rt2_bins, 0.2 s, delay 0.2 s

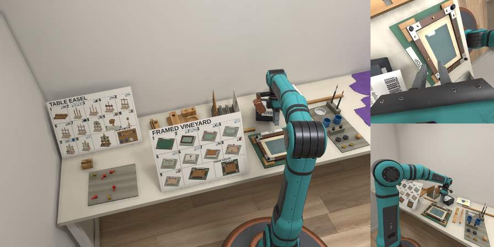R 548 -148 879, -42 4 -91, -89 20 42, 27. Base. Camera -475 451 2008, 70 -10 -70, -20 -98 -6

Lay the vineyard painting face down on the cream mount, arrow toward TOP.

0 150 148 139 117 116 77 198 128 128 128
